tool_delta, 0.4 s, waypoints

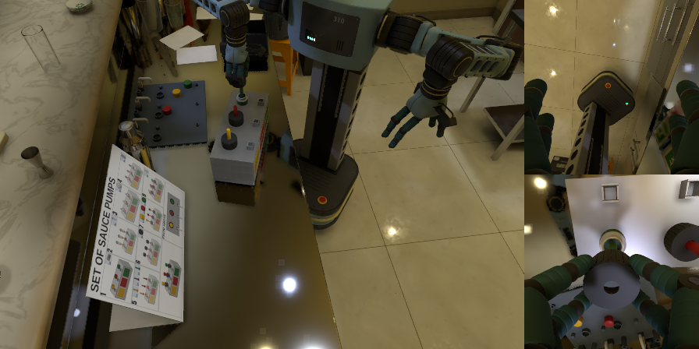R -81 765 988, -1 100 1, -20 1 -98, 29, tips 19 -23 130, 19 22 130, -19 24 131, -19 -23 131. L 381 663 633, 0 100 0, -96 0 -27, 112, tips 19 66 131, 19 -66 131, -19 -66 131, -19 66 131. Base. Camera 1000, 0 80 60, 100 0 0

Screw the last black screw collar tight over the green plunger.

R510503524500502496485t499512496i500478492m500476491r500523491 L499500500500500500500 B500500500
